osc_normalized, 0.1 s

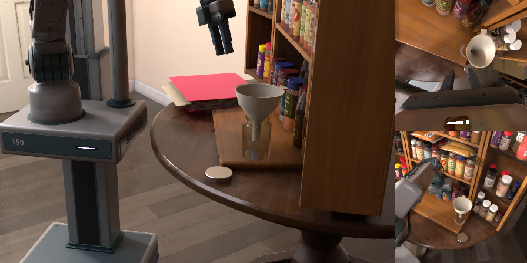R 78 486 264, 14 28 -95, 73 62 29, 32. Camera 1353 646 554, -91 -16 -37, -18 98 1

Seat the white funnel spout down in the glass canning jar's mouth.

done
